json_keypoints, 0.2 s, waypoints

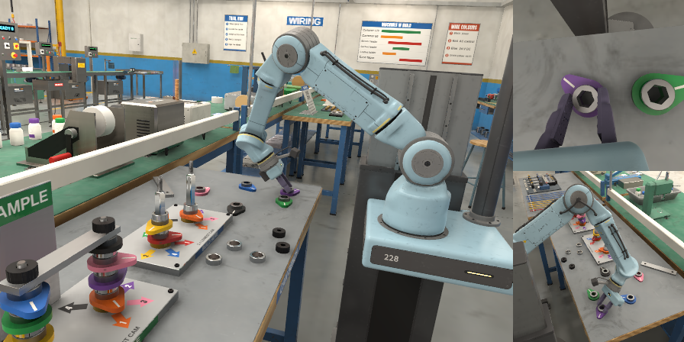R -109 -355 24, -10 64 -77, 99 15 0, 34. Camera 1038 -144 404, -93 -26 -27, -28 96 6
{"arm": {"points": [-97.5, -431.6, 115.7, -136.3, -359.4, 24.0, -82.5, -351.1, 23.9]}}

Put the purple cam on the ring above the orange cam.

{"arm": {"points": [-94.1, -432.5, 126.8, -128.3, -359.8, 35.0, -85.1, -352.7, 34.9]}}
